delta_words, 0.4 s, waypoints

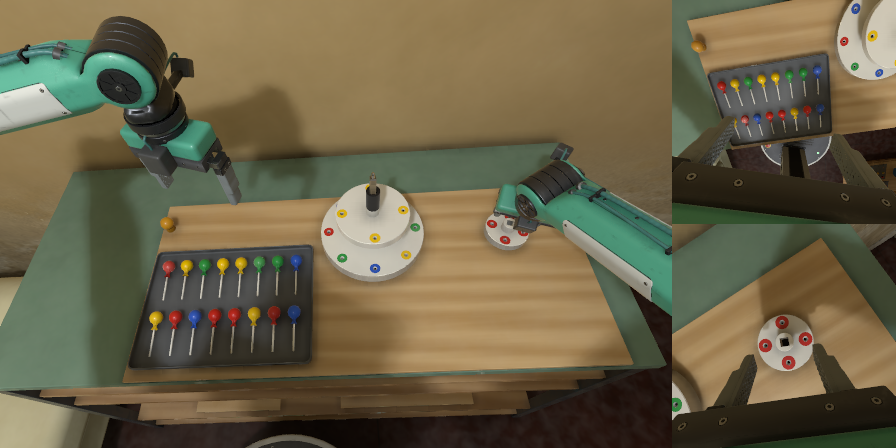R 323 654 436, 16 90 40, 93 0 -37, 65. L -238 437 365, 0 100 0, 95 0 -31, 110. Base. Camera 763, -6 83 55, 100 7 0

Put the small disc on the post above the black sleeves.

R right 5 down 23 away 7 tipaway 0 L right 0 B500500500
